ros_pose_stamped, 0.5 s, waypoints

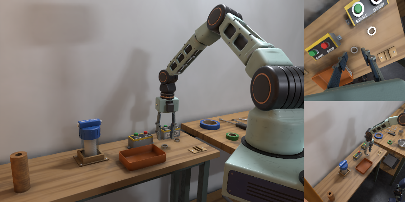R 514 -304 65, 0 1 -100, -64 -76 -1, 53. Camera -29 647 505, 53 -81 -24, -83 -56 3
pose: {position: {x: 0.5142, y: -0.3037, z: 0.0646}, orientation: {x: -0.939, y: 0.343, z: -0.001, w: 0.003}}
gripper: {position: 0.0534}

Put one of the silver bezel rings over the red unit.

pose: {position: {x: 0.5151, y: -0.3025, z: 0.0267}, orientation: {x: -0.939, y: 0.343, z: -0.001, w: -0.001}}
